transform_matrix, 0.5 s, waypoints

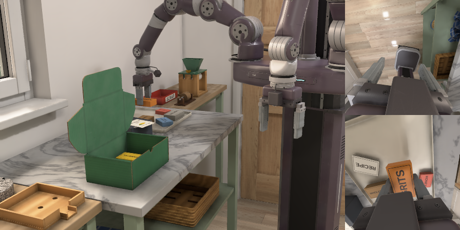R 149 -667 79, 0 0 -100, -97 -25 0, 55. L 389 140 154, 0 0 -100, 0 -100 0, 94. Base. Camera 1400 679 503, -70 -66 -26, -68 73 -2
right matrix: 0.247 -0.969 0.002 0.149 -0.969 -0.247 0.002 -0.667 -0.001 -0.003 -1.000 0.079; gripper: 0.055
left matrix: 1.000 0.000 -0.002 0.389 0.000 -1.000 0.002 0.140 -0.002 -0.002 -1.000 0.154; gripper: 0.094
base: 0.000 0.000 0.000

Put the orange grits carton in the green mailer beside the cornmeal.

right matrix: 0.260 -0.965 0.016 0.209 -0.966 -0.260 0.000 -0.574 0.004 -0.015 -1.000 0.111; gripper: 0.053
left matrix: 1.000 0.000 -0.001 0.389 0.000 -1.000 0.000 0.140 -0.001 0.000 -1.000 0.154
